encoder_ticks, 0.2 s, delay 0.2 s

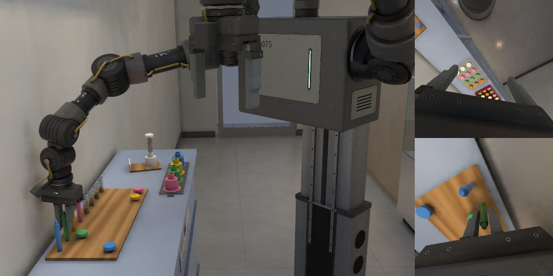R joints 81 35 -121 57 -54 11 -93, 595 -432 65, 1 -2 -100, 53 -85 2, 21. L joints 137 15 -133 78 -74 50 142, 576 236 524, 0 0 -100, 0 100 0, 110. Torso joints 906. Base. Camera 1051 741 657, -63 -73 -28, -75 66 -3
2969,2443,669,2700,1428,2171,989,21,3609,2216,531,2933,1201,2614,3664,110,906,0,0,2048

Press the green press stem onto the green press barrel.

2980,2449,671,2714,1419,2169,992,8,3608,2216,531,2933,1201,2614,3665,110,906,0,0,2048
